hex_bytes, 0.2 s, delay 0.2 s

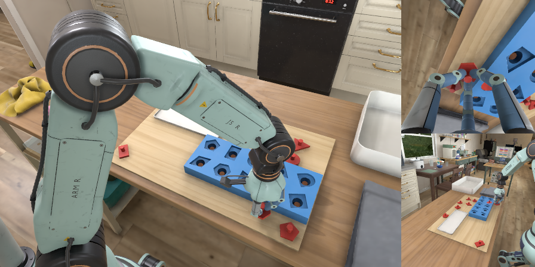R 102 659 369, 0 100 0, 51 0 86, 9, tips 0 -13 146, 10 6 147, -12 7 147. Base. Camera 1526, -6 71 70, 100 8 0

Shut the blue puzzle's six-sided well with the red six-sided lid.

9D18E17747FB7F379BFFF800800800800800800800800800800800800
